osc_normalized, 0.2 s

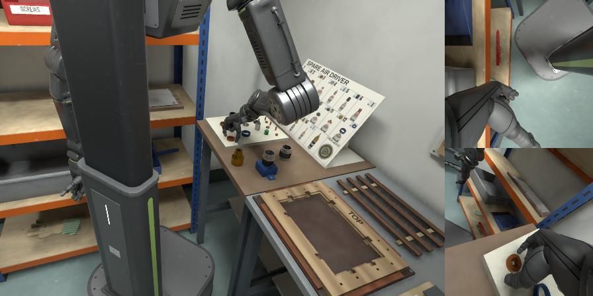R 317 -132 826, 0 0 -100, 23 97 0, 27, tips 12 11 105, 13 66 105, 5 37 62, -8 33 56, -18 33 50. L -111 273 624, -81 -5 -58, -56 -18 81, 81, tips 13 10 103, 18 -89 104, 3 -90 105, -11 -90 102, -24 -88 86. Base. Camera -521 -512 1375, 75 37 -55, 49 -87 9

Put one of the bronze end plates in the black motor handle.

[0.002, 0.001, 0.013, 0.000, 0.000, 0.000, 0.32, 0.007, -0.001, -0.004, 0.000, 0.000, 0.000, 0.000, 0.000, 0.000, 0.000, 0.000, 0.000, 0.000, 0.000, 0.000, 0.000, 0.000, 0.000, 0.000, 0.000, 0.000, -1.00, 0.000, 0.000, 0.000, 0.000, 0.000, 0.000, 0.000, 0.000, 0.000, 0.000, 0.000, 0.000, 0.000, 0.000, 0.000, 0.000, 0.000, 0.000]
